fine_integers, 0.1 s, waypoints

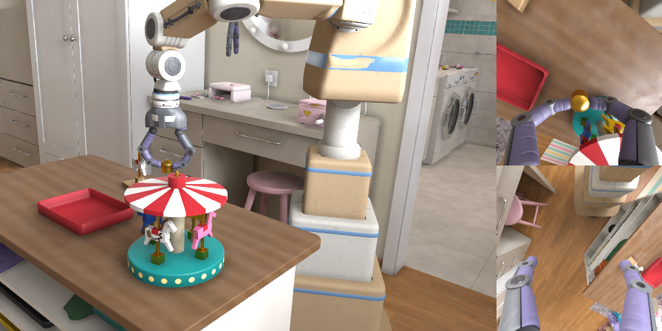R 364 -186 1093, 0 0 -100, 0 100 0, 126, tips 0 -74 146, 0 74 147. L 416 360 851, -1 0 -100, -100 -4 1, 21, tips 0 20 130, 0 -18 130. Base. Camera 113 1317 1177, 11 -95 -30, -99 -13 5
36430,-18629,109291,-2,-31400,11,12610,0,-7439,14612,0,7365,14673,41571,36002,85056,22580,-21788,-139,2118,0,2020,12982,0,-1758,12971,0,0,0

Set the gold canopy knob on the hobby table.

36397,-18611,109297,-2,-31394,-25,12610,0,-7436,14613,0,7361,14675,44948,28681,78687,20189,-24113,-48,565,0,1265,12654,0,-432,12283,52,-16,-1
